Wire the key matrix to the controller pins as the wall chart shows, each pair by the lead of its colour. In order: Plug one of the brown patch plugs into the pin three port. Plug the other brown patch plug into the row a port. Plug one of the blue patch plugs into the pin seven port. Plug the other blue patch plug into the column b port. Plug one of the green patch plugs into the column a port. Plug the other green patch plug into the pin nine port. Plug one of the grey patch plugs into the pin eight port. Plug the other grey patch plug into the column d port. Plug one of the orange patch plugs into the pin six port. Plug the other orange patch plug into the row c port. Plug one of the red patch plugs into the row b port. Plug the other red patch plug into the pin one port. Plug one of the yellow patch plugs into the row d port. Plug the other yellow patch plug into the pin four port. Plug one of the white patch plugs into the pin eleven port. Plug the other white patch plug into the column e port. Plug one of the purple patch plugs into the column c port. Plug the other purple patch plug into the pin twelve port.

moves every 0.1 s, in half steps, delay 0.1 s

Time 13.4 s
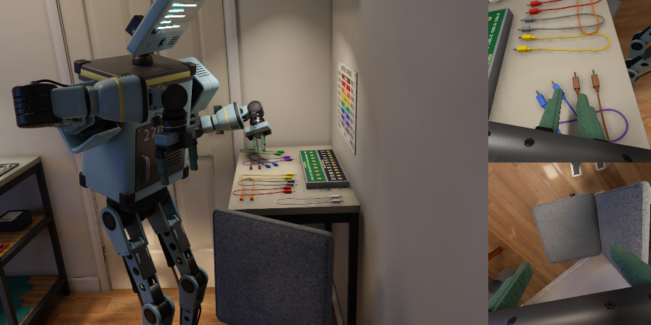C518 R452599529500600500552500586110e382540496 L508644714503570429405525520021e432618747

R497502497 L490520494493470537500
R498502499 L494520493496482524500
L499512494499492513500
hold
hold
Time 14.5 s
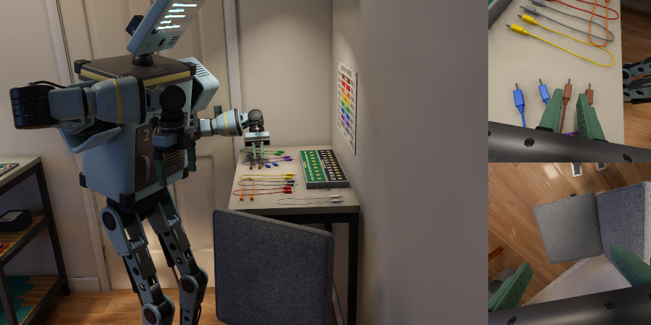C518 R451600528500600500552500585110e381541496 L506651707500567426400500500021e430620744

L500528485
L500522494
L500514498
L498510500
hold
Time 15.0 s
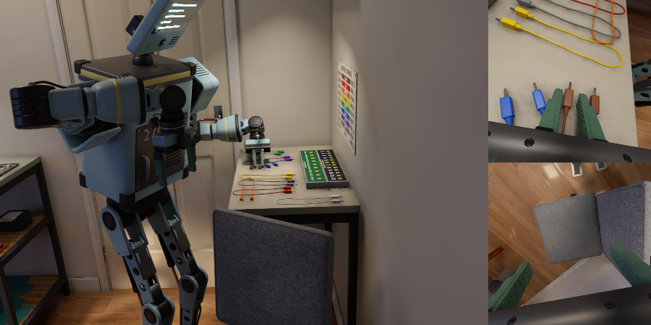C518 R451600528500600500552500586110e381541496 L506657703500567426400500500022e430622742

L498510500500498500479
hold
hold
L508510500502500500500
hold
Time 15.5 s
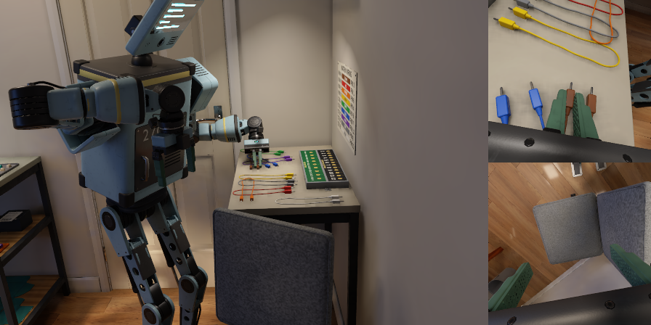C518 R451600528500600500552500586110e381541496 L505657703500566425400500500011e429622742

hold
hold
L506490500
L506470500
R502498500 L500440500500504492500e498492507
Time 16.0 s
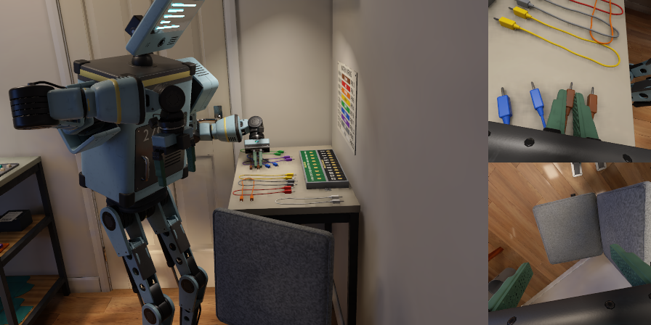C518 R451600528500600500552500585110e381541496 L506657703500567425400500500011e429622742

L496420499496510484500e500490508
L492406500495516479500e503488512
L492400500494520475500
L492398500492522469500e502476522
L492396500491522465500e501466529
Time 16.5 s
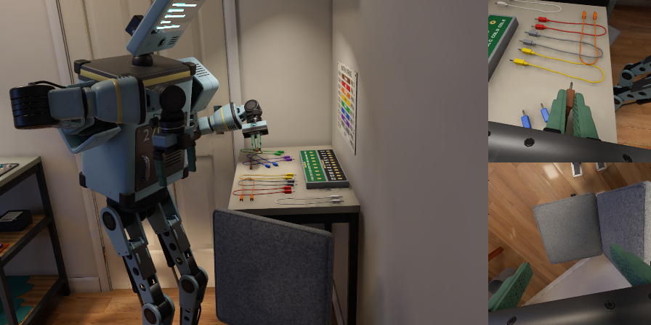C518 R451600528500600500552500586110e381541496 L505635703503565424402516510011e430619745

L490396501491522463500
L488398501491524463500
L490398501492524461500e510474522
L490398501492522461500e512470524
L488398501493520463500
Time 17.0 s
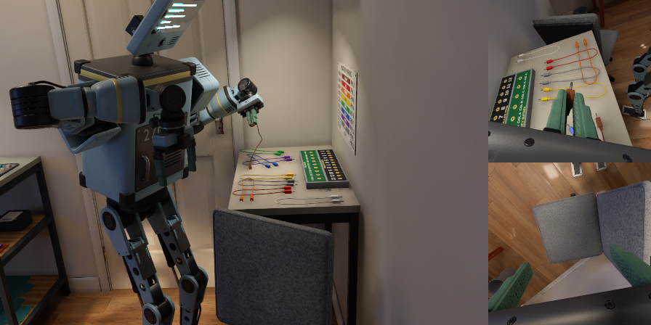C518 R452600528500600500552500586110e381541496 L502606703508558419418550527011e431612751

L488394501493518465500
L490396501495516470500
L492394500496512474500
R500500500 L494392500496508484500
L494392500499504494500
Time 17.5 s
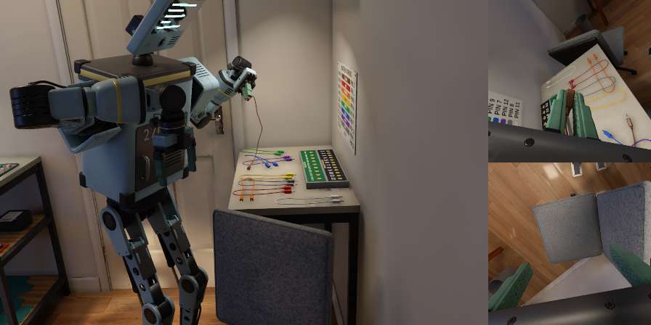C518 R452600528500600500552500585110e381541496 L500578704512551415442573536011e441606756

L496392499500502498500
L498394499
L500402500
L500412500
L500432500
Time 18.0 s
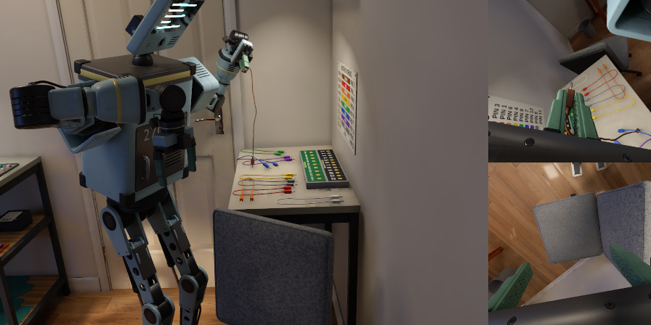C518 R451600528500600500552500586110e381541496 L498549704512551415445575537011e458589762

L500452498
L500474498
L500492500
hold
hold
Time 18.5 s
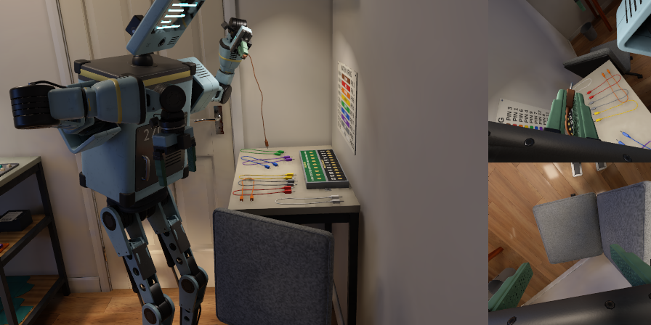C518 R451600528500600500552500586110e381541496 L498538704512550414445575537011e465581762

hold
hold
hold
hold
hold
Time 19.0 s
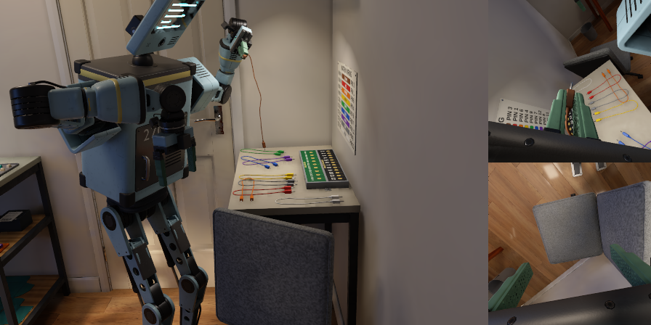C518 R451600528500600500552500585110e381541496 L498538704512550414445575536011e465581762

hold
hold
hold
hold
hold
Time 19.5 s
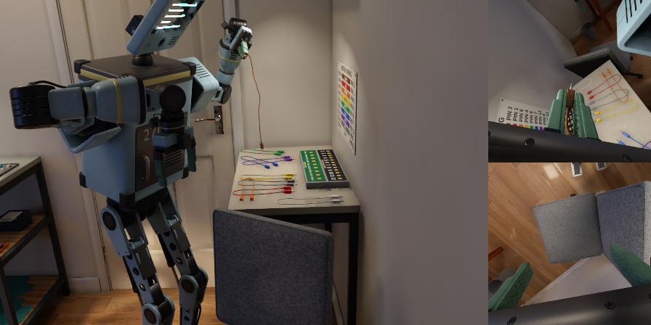C518 R451600528500600500552500585110e381541496 L498538704512550414445575536011e465581762

hold
hold
hold
hold
hold
